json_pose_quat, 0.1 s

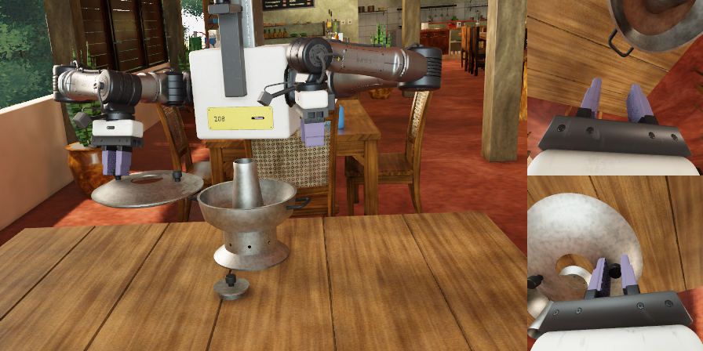R 650 -90 249, 31 -1 -95, -2 -100 0, 19. L 514 307 285, 0 0 -100, -93 -37 0, 42. Base. Camera 1611 530 526, -92 -28 -27, -27 96 -7
{"right": {"position": [0.650, -0.090, 0.249], "rotation": [0.003, 0.988, -0.011, 0.157], "gripper": 0.019}, "left": {"position": [0.514, 0.307, 0.285], "rotation": [0.001, 0.828, -0.561, 0.002], "gripper": 0.042}, "base": [0.000, 0.000, 0.000]}

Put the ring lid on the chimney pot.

{"right": {"position": [0.621, -0.057, 0.284], "rotation": [0.000, 0.988, -0.005, 0.157], "gripper": 0.000}, "left": {"position": [0.517, 0.353, 0.274], "rotation": [-0.001, 0.828, -0.561, 0.001]}}
